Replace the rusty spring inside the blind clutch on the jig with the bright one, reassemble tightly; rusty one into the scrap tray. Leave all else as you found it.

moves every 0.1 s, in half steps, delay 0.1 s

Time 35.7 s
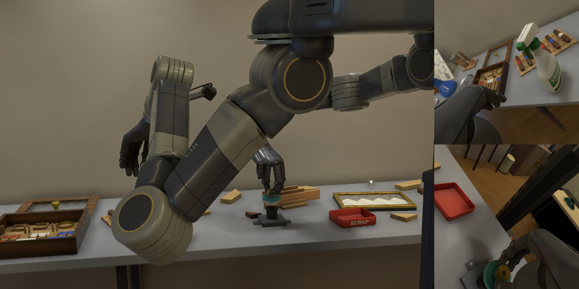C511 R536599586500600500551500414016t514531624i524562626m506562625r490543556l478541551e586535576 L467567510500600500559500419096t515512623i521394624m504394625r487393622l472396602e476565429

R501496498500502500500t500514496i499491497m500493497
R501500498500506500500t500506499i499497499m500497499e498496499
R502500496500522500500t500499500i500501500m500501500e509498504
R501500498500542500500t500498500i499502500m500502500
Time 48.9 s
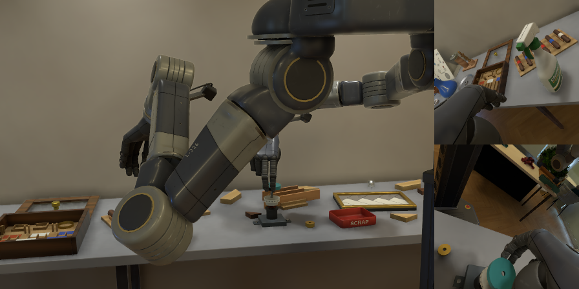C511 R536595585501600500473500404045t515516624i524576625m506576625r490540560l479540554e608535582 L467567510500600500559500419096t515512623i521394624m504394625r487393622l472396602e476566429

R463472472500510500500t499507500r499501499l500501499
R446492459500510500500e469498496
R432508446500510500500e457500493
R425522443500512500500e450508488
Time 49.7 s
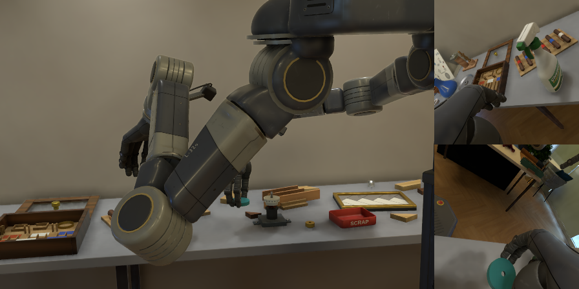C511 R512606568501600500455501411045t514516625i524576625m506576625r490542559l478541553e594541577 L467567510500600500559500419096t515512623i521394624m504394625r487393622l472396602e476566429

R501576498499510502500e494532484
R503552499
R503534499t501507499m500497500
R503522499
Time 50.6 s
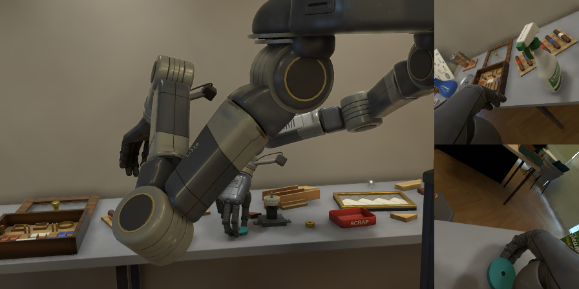C511 R512620568500600500451500413045t515516625i524576625m506576625r490542559l478541553e593548574 L467567510500600500559500419096t515512623i521394624m504394625r487393622l472396602e476565429

Rt500499500i500501500m500501500
R504500500t500498500i500503500m500503500
R504486500t500496500i500504500m500504500
R503464499500502500500t500495500i500505500m500505500
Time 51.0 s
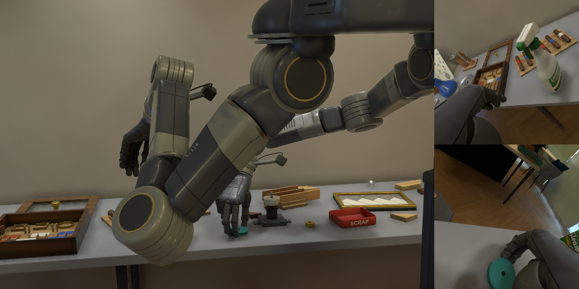C511 R512620568500600500450500413048t514514625i524578625m506578625r490542559l478541553e593547574 L467567510500600500559500419096t515512623i521394624m504394625r487393622l472396602e476566429

R503434499500504500500i500504500m500505500r500499503l500500502e516470518
R504414500500506500500t500498500r501498503e519456525
R513406506500506500500r501498504l501498505
R524410515500508500500r500499503l501499504
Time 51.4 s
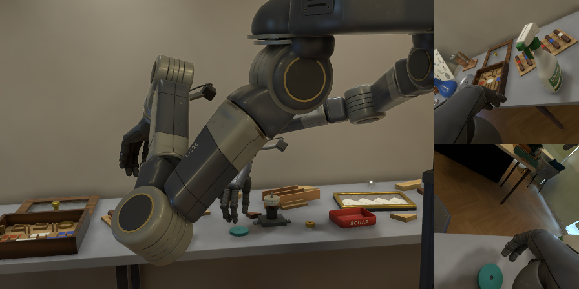C511 R513605568500600500447500415057t514510625i524582625m506583625r490540561l478541554e598539579 L467567510500600500559500419096t515512623i521394624m504394625r487393622l472396602e476566429

R541428530500508500500r500500502l501499504
R560448541500508500500r500500502l500500502e558476514
R570468548498508499500r500500502e562484509
R572486549498508499500t501501500l500500501e558496503
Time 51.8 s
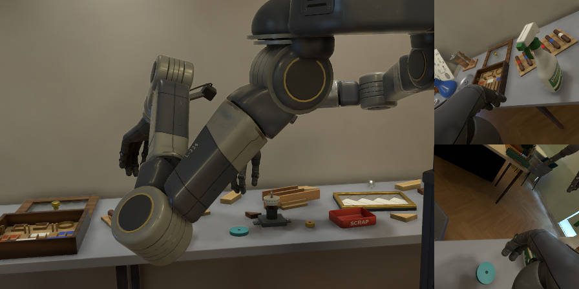C511 R523591576500600501442501419057t514510625i524582625m506583625r490539564l479539559e611534582 L467567510500600500559500419096t515512623i521394624m504394625r487393622l472396602e476566429

R560500541500506500500r500501501e547500500
R547510533500504500500r500501501
R530526521500504500500
R517542510500504500500
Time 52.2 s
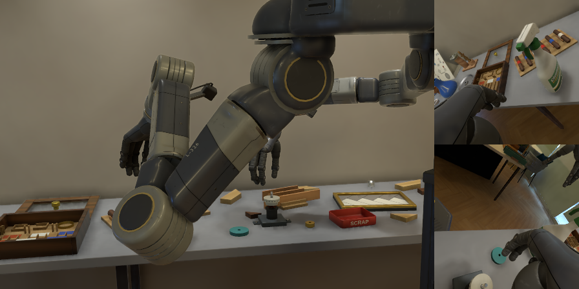C511 R534591584500600500439500421057t515511625i524582625m506583625r490540566l479539560e619535582 L467567510500600500559500419096t515512623i521394624m504394625r487393622l472396602e476566429

R507550503500504500500
R503552499
R501542498501502498500e494514495
R501528498e495506497
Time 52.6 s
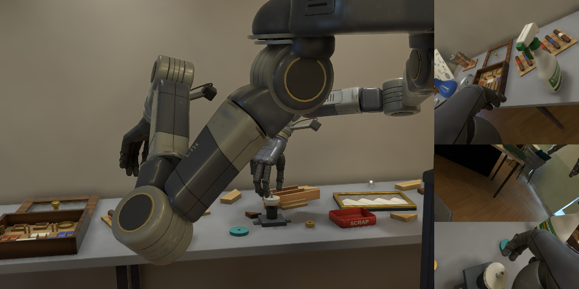C511 R536602585500600500437500423057t515511625i524582625m506583625r490540566l479539560e620541580 L467567510500600500559500419096t515512623i521394624m504394625r487393622l472396602e476566429

R501514498
hold
hold
hold
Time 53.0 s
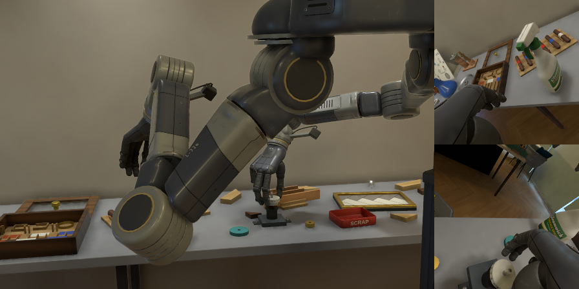C511 R536605585501600500436500423057t515511625i524582625m506583625r490540566l479539560e619542579 L467567510500600500559500419096t515512623i521394624m504394625r487393622l472396602e476566429

Rt500505500i500495500m500495500
hold
Ri500495500m500495500
Rt500504500i500495500m500495500
Rt500504500i500495500m500495500
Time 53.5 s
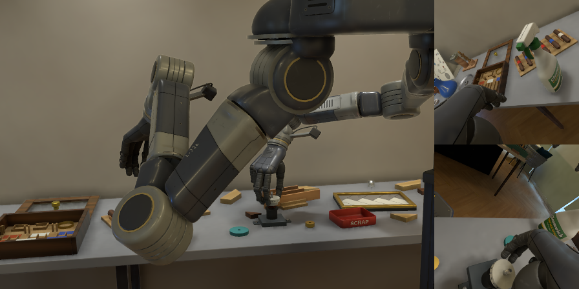C511 R536605585501600500436500423047t515515625i524577625m506578625r490540566l479539560e619542579 L467567510500600500559500419096t515512623i521394624m504394625r487393622l472396602e476566429

Rt500504500i500495500m500495500
Rt500504500i500495500m500495500
Rt499500500i500495500m500495500
Rt500503499i500498499m500499499
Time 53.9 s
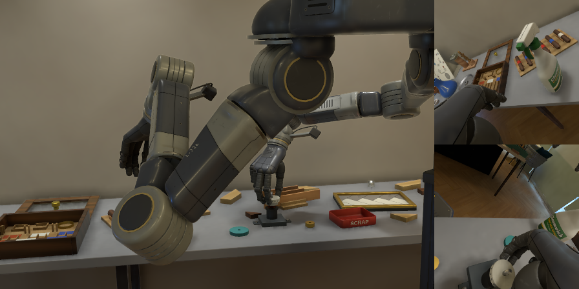C511 R536605585501600500436500423039t515518625i524572626m506573626r490540566l479539560e619542579 L467567510500600500559500419096t515512623i521394624m504394625r487393622l472396602e476566429

Rt500509498i499497499m500497498r500500498l500500498
Rt501515497i499495499m500495498r500500497
R502496501i499494499l501500497
R501488498i499493499m500494499r500500497
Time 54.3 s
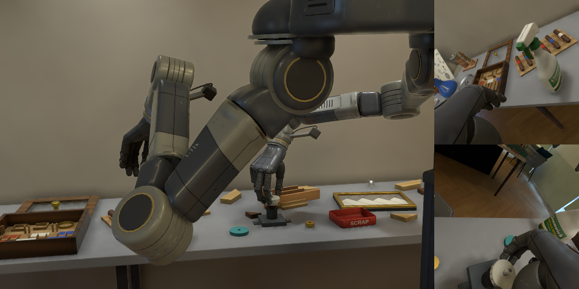C511 R536605585501600500436500423037t515520624i524572625m506573625r490540564l479539558e619542579 L467567510500600500559500419096t515512623i521394624m504394625r487393622l472396602e476566429

R501478498501500503500m500493498r500500497l501501497
R503470499
R503466499r500500497l500500498
R503456499l500500498
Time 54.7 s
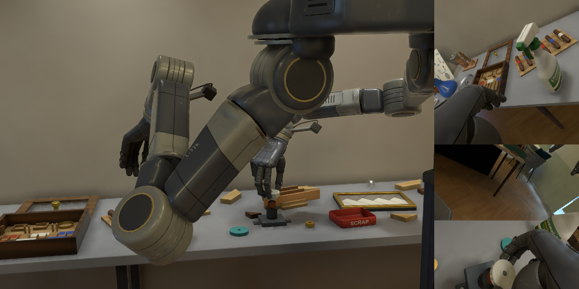C511 R536599586500600500436500423037t515520624i524572626m507572625r490540560l479540555e621540580 L467567510500600500559500419096t515512623i521394624m504394625r487393622l472396602e476566429

R504448500500502500500r500501497l500500498e507472508
R517456506e517472506
R535470514500504500500l500501498
R553484523r499501498
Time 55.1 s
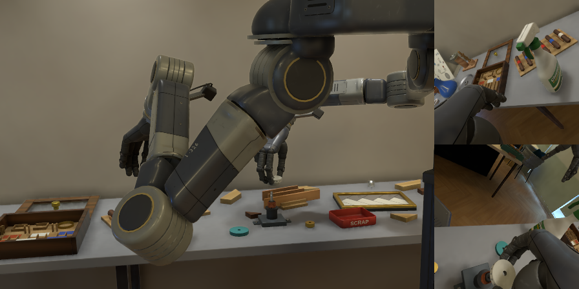C511 R539591587500600501435500424037t515520624i523572625m507572625r490541558l479540553e623535581 L467567510500600500559500419096t515512623i521394624m504394625r487393622l472396602e476566429

R569498532500504500500
R575516537e546506486
R575534537498504499500r500502499l500501499e541512484
R560558528498506499500e527524484
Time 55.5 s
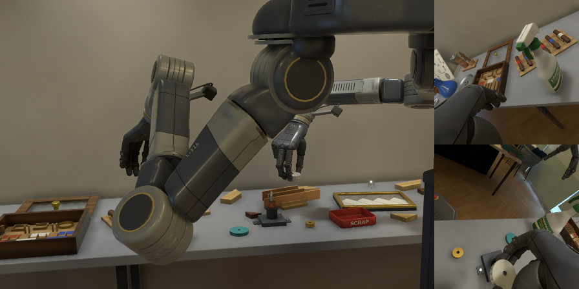C511 R553592594500600500433500426037t515520624i523572625m507572625r490542556l478541551e633536579 L467567510500600500559500419096t515512623i521394624m504394625r487393622l472396602e476566429

R543578518500504500500e512536484
R522584510502504501500e497538488
R507582503e487536490
R501562498501502498500e483528494
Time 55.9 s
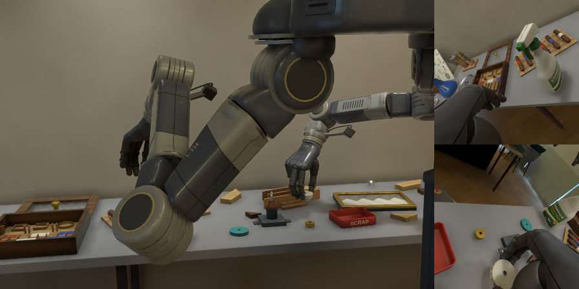C511 R561611598499600500430499428037t515520624i523572625m507572625r490543556l478542551e636544575 L467567510500600500559500419096t515512623i521394624m504394625r487393622l472396602e476566429

R499540497e486518496
R499526497e490512498
R501518498e495508496
R501510498e496504498
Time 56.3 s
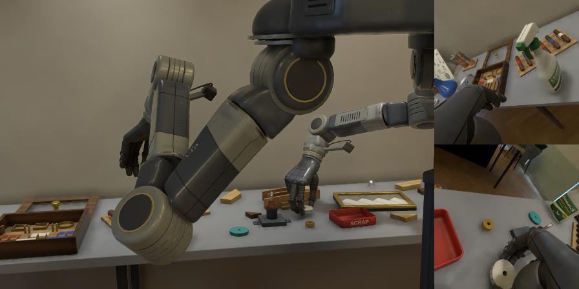C511 R561618598500600500430500429037t515520624i523572625m507572625r490543556l478542551e635547574 L467567510500600500559500419096t515512623i521394624m504394625r487393622l472396602e476566429

R501502498
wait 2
Lm500501500
Li498500500m500515500r500508501l500501501
Li496500500m500547485r500538496l502520507
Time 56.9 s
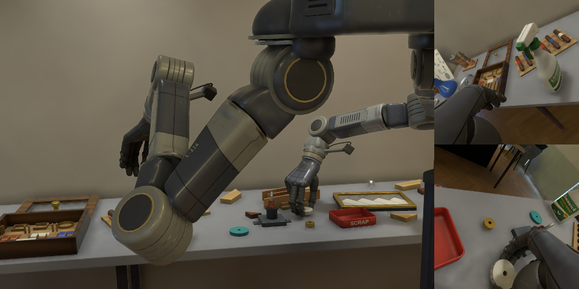C511 R561619598500600500430500429037t515520624i523572625m507572625r490543556l478542551e634548574 L467567510500600500559500419096t515512623i521394624m504395625r487393622l472396602e475566429

Li495500500m501555465r502563471l505552498
Lm502542453r502554450l507563471
Li498500500m502518464r502527451l505542452
Lr501505472
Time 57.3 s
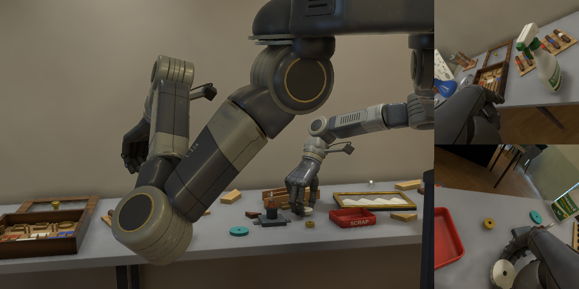C511 R561619598500600500430500429037t515520624i523572625m507572625r490543556l478542551e634548574 L467567510500600500559500419074t515512623i516395624m505451593r489455595l477447600e475566429

Rt502512498 Lm501502494l500500482
hold
Rt501506499i500497499m500497499 L509502504503498499500t500492501i500508501m500500499r500500499l501500498
R501500498500502500500t499500500i500499500m500500501 L526506514508494497500t500488501i500511501r500500499
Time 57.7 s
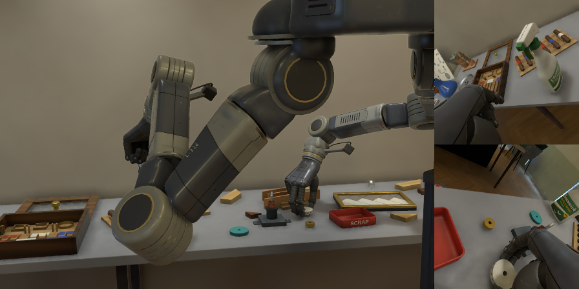C511 R561619598500600500430500429037t516520624i523572625m507572625r490543556l478542551e634548574 L467567510500600500559500419072t515512623i516395624m506457575r490460567l478462561e475566429

Rt499499500i500502500m500502500 L549512527514488493500t500487501i500512501
Rt500498500i500503500m500503500 L570518539518482489500t500487500i500513500
R503490499t500497500i500504500m500504500 L583522550524478487500t500487500i500514500e541542535
R503474499t500496500i500506500m500504500r500499502l500499501 L588524552526476486500t500487500i500513500e550544534
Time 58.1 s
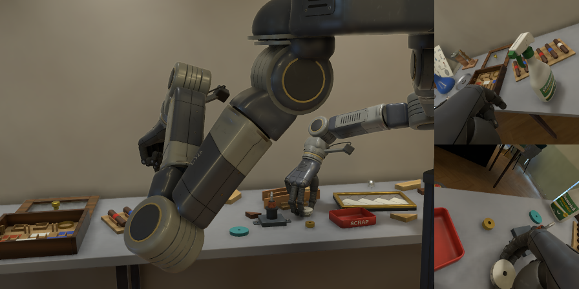C511 R561619598500600500429500429041t515518624i524573625m507574625r490543556l478542551e634548574 L477570517505599510566504425050t515498624i516409625m506456574r490460566l479461560e480572433

R501450498t500497500r500496504l501498505 L589524550526476486500t500492500i500507500r500500499l500500499e558544536
R499426497500502500500t500499500i500503500m500502500r500499505l500499504 L589524550526476486500t501476497i501522497m500500498r500500498l500500498e564542534
R494412495r500499503l501498504 L588524552526476486500t500501500i500502500m500501500r500499500l500499500e565538530
R485412491500504500500r500501505l500499504 L588526552526476486500t501482497i501517497m500500499r500500499l500499499e567532527
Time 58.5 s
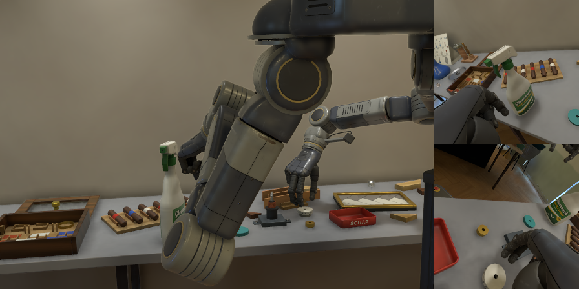C511 R561606598500600500429500430049t515515624i524579625m507578625r490541560l478540555e638541575 L499576531512594533581510442019t516477624i516431624m506456573r490460565l479461559e496583443

R466422482l501499504 L588524552526476486500t499509501i499490501m500500501r500500501l500500501e565526526
R445438470500504500500l500500503 L586524551526476486500e562522527
R431460463500504500500r500500502 L585528550526476486500e553516529
R426480461500504500500l500500501 L579532552526476486500e532508535
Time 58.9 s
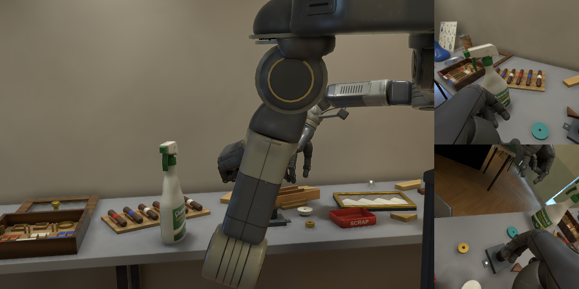C511 R552591593500600500427500432049t515515624i524579625m507578625r490541564l479539559e635535579 L519582544514584553591510459026t515482624i515424625m506457574r490460566l478461560e509588449

R431494463r500499501 L570540554526476486500e511500543
R444504469500502500500r500499501 L555550557526476486500e500494547
R462516478 L539560558526476486500e499492546
R479526488499502502500 L525568560526476486500e499492546
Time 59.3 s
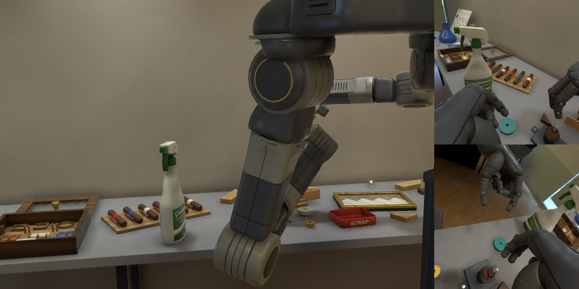C511 R538591586500600500425500433049t515515624i524579625m507579625r490540566l478539559e626536580 L532591557511571570597507479030t515484624i515422625m506457574r490460566l478461560e511587458

R492524494 L513566552524480487500e500492542
R497512496 L506552538518486491500e500494533
R500500496502500501500 L503532521510490493500
L501512507504496495500
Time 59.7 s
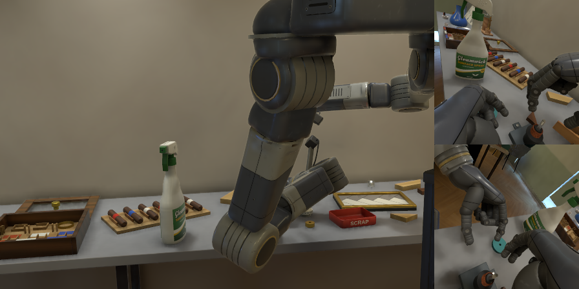C511 R536595586500600499425499434049t515515624i524579625m507579625r490540566l478539560e625538580 L535603568506559581600502492030t515484624i515422625m506457574r490460566l478461560e511586465

hold
hold
hold
L499498497
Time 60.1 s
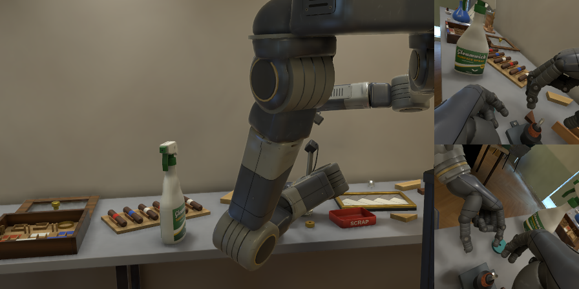C511 R536595585500600500425500434049t515515624i524579625m507579625r490540566l478539560e626538580 L535604569506557582600500493030t515484624i515422625m506457574r490460566l478461560e511586466

hold
R499500497 L498498495
R497500496
hold
R499498497
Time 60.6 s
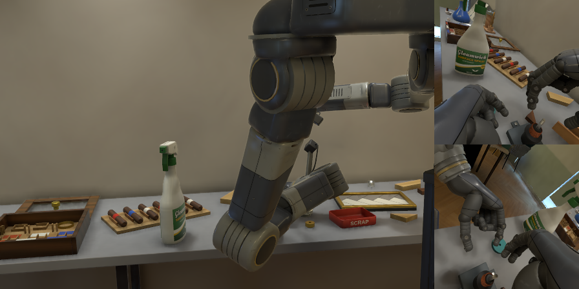C511 R536595585500600500425500434049t515515624i524579625m507579625r490540566l478539560e625538580 L535604569506558582600500493030t515484624i515422625m506457574r490460566l478461560e511586466

hold
R501500498t500504500i500496500m500496500 L500500500
R501510498t500505500i500490500m500495500 L502506510
R499524497t500505500i500495500 L501514521
R499534497t500504500i500495500m500495500 L501522531
R499538497t500504500i500497500m500495500 L501526536
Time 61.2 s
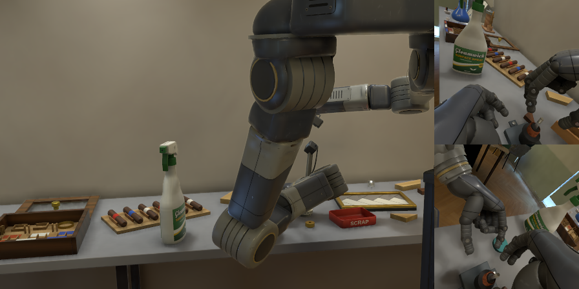C511 R536599585500600500425500434038t515519624i524572625m507574625r490540566l478539560e625540579 L535607572505557582600500494030t515484624i515422625m506457574r490460566l478461560e511585470

R501534498 L502524534
R500528496t500501500i500499500m499500500e495508497 L504522530
R499524497t500504499i500497499m500498499r500500499 L502516525
R499518497t500502500i500499500m500499500r499500500 L500514518
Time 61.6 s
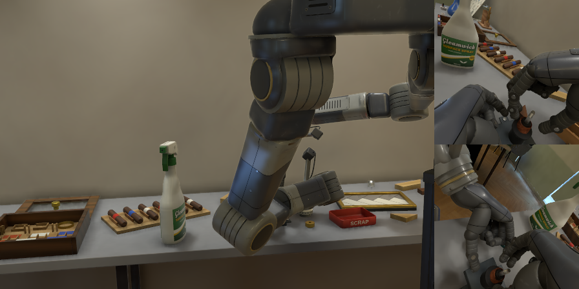C511 R536605585500600500425500434032t515522624i524569625m506570625r490540566l478539560e624543578 L536612579505557582600500494030t515484624i515422625m506457574r490460566l478461560e511583476

R502510496t500503500i500498500m500498500r499500500 L501512516
Rt500507499i499497499m500497499r500500498l501500498 L500510513
Rt500500501i500501500m500501500r501500500l501500500 L501504507
Rt500498500 L500502500
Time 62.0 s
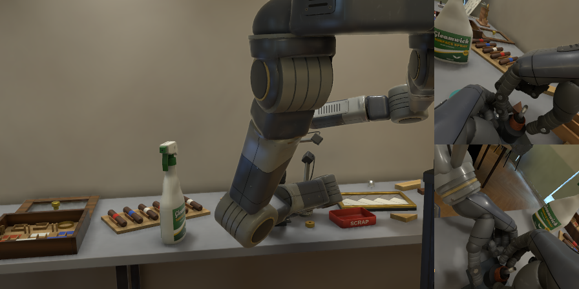C511 R536608585500600500425500434026t515526624i524567625m506568625r490540565l479539559e624544578 L536615584505557582600500494030t515484624i515422625m506457574r490460566l478461560e512581480

Rm500502501l500500501 L499500497
hold
R499498497t500504500i500496500m500497500 Lt500494500i500504500
Rm500495500 L501498498501500503500
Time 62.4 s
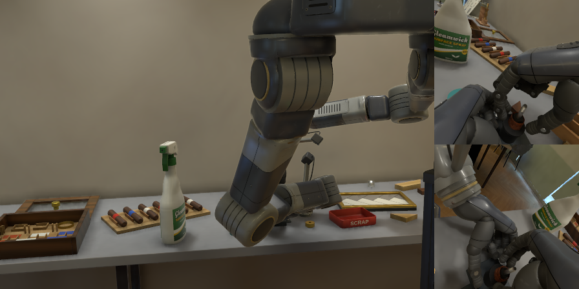C511 R536608585500600500425500434029t515524624i524569625m506569625r491540566l479539559e624544578 L536615584506557582600500493030t515484624i515422625m506457574r490460566l478461560e512581481

Ri500495500 Lt500494500i500504500
Rt500504500i500495500m500495500 L499500497500500500500t500495500i500504500
Ri500495500m500495500 Lt500496500i500504500
Rt500503500i500495500m500495500 L499498497t500496500i500504500
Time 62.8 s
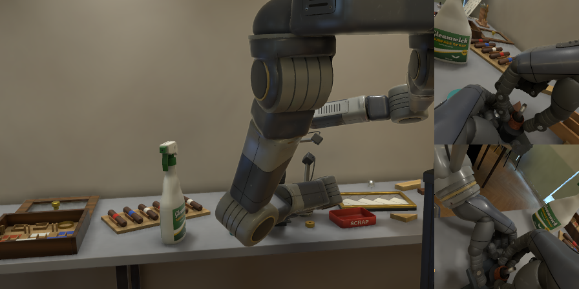C511 R536608585500600500425500434018t515529624i524563625m506563625r491540566l479539559e624544578 L536615584505557582600501494020t515477624i515427625m506457574r490460566l478461560e512581481

Rt499500500i500499500m500499500 Lt500496500i500504500
Rt501513496i499495498m500495497r499500499l500500499 Lt500496500i500504500
Rt503526490i498489495m499490494r500500497l500500497 Lt500495500i500504500
Rt504534485i497484493m499485492l501500497 Lt500501500i500502500
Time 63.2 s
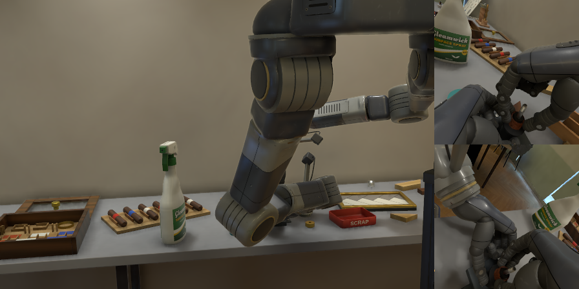C511 R536608585500600500425500434015t515531624i524561625m506561625r490540565l479539559e624544578 L536615584505557582600500494015t515474625i515431625m506457574r490460566l478461560e512581481

Rt504532486r500500497 Lt501488496i501512497m500500499r500500499l500500499
Ri497484494m499485493r500500497l501501498 Lt503475491i504524492m500500497r500500497l501500497
Rl500500498 Lt504465485i505532486
Rr500500497l500500498 Lt504467486i505532486m500500497r500500497l501499497
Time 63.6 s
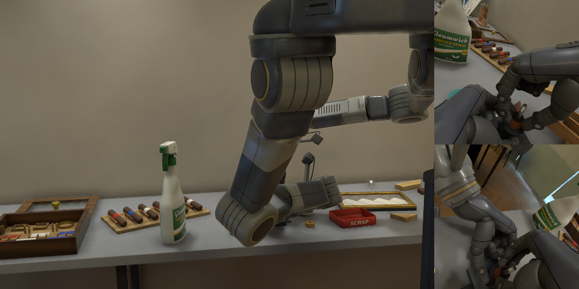C511 R536608585500600500425500434013t515533624i524560625m505561624r490540561l479540556e624544578 L536615584505558582600500493012t515471624i516433625m506456572r490460564l479461558e512581481

R499496497r500500497l500500498 Lt504467486m500500497r500500497l501499497
R499490497 Li504533486m500500497
R499484497i497483493r500501498l500501498 Lm500500497r500500497l500500498
R499478497 Lt505467486i505532486m500500497r500499497l500500498
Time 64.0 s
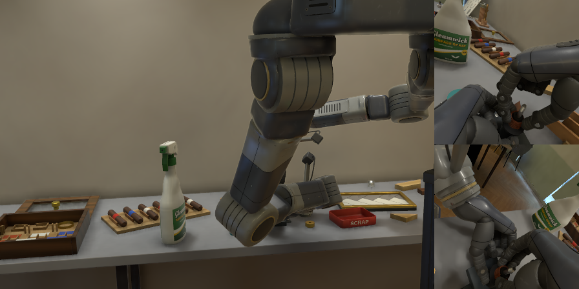C511 R536607585500600500425500434012t515533623i524560625m505560624r491540558l479540553e624543578 L536615584505557582600500493011t515471624i515434625m506456568r490460560l479460554e512581481

R499476497
R499474497t503530486r499501499l500501499 Lm500500497r500499498l500499498
R498474499
R498464499
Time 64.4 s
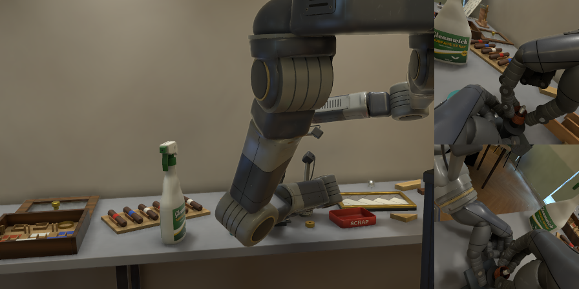C511 R536603585500600500425500434012t516533623i524560625m505560625r490541557l478541552e624542579 L536614584505557582600501493011t516471624i515434625m507456565r490459558l479460552e512581481

R499458497r500501499l500501499 Lt503466486m500499498r499499499l500499499
R499458497e501478507
R499466497e501478507
R502482496 Lr500499499
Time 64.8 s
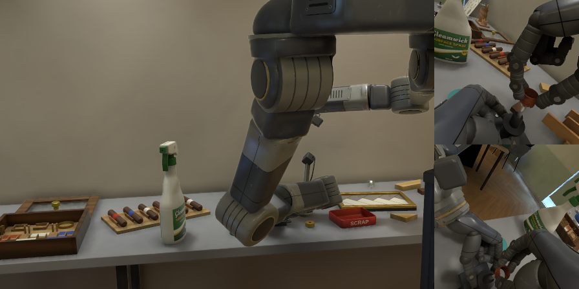C511 R536595586499600500425500434012t516533623i524561625m505561625r490542556l478542551e625539580 L536615584505557582600501494012t515471624i515434625m507455563r490458557l478458551e512581481

R502496496
hold
hold
R506484496500510500500t501525489i497485494m501487494r500501500 Lt501482495i502517495
R515468496500520500500t500522492i498487495m501489495 Lt501500500i500501500
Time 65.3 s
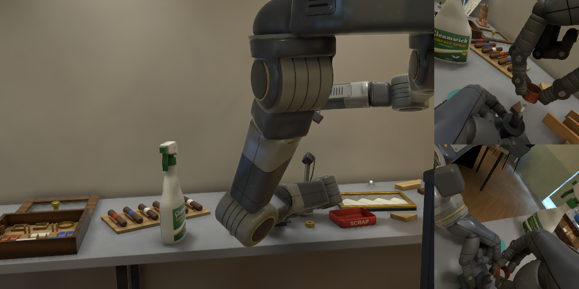C511 R536594585500600500425500434012t516533623i524561625m505561625r490542556l478542551e626537580 L536615584505557582600500494012t515471624i515434625m507455563r490458556l478458551e512581481

R536472495500526500500t500519493m501490496 Lt500501500i500498500
R554486492500528500500t500518494i498489496m500491496e571492480 Lt500502500i500497500
R570494491500532500500t500518494i498490497m500492497e588496468 Lt500502500i500496500
R580496489500536500500t500517494i498491497e595496458 L500496496t500509499i500492500m500501503r500501502l500501501
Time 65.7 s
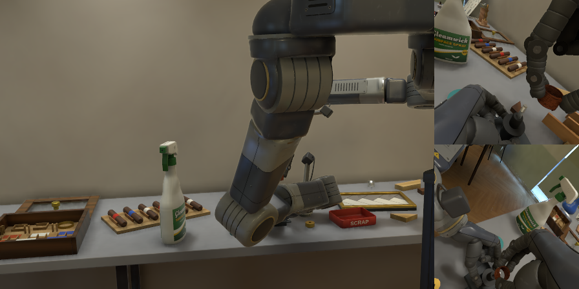C511 R545589585500600500413500451013t514532624i524560625m506561625r490543556l478542551e643535576 L536615584505557582600500494016t515475624i515431625m507455563r490458556l478458551e512581481

R585498489500538500500m500493497 L500488482t500511499i500490500m500501506r500503503l500501503
R585498489501536498500t501516495i498492497 L498476466t500509500i500494500m500500507r500502506l500501503
R585498489498536499500t502515495 L497466454t500504500m500500506l501501506e488512464
R585498489498536499500 L496458447m500500506r500500503e489512457
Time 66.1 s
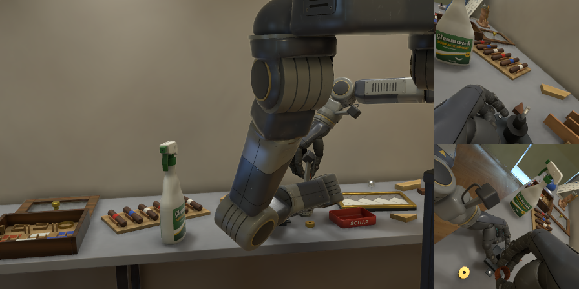C511 R564589583500600500403500478014t513532624i524560625m507562625r490543556l478542551e663535562 L536612579505558582600500493031t515485624i515422625m507456569r490460561l478460554e511583475

R581502487501536498500 L495442445491508505500r500500502l501501504e489514453
R576508489501536498500 L494428442482516509500r500500502l500500502e489512453
R565518493500538500500 L490420440479520512500r500500502l500500501e490508460
R554532494500538500500 L485418438476522513500r500500502l500500501e488504468
